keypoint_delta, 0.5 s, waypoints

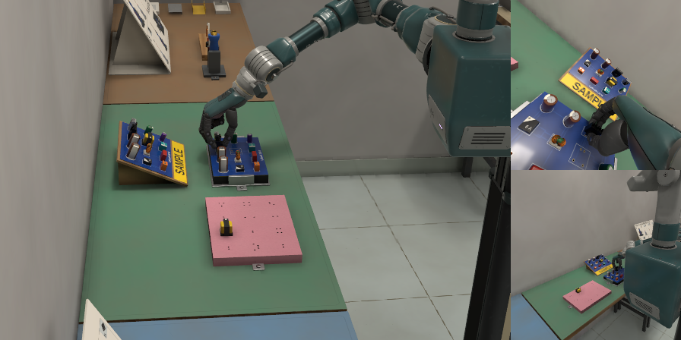R -65 900 1900, -1 100 0, -99 -1 -12, 11, tips 15 34 124, 23 60 125, 6 60 124, -10 42 56, -22 42 51. Base. Camera 954, 1 46 89, 100 -3 0

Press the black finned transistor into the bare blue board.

R500507502493500497514501500t502519493i498490496m499492497r500501499l500500500 B500500500
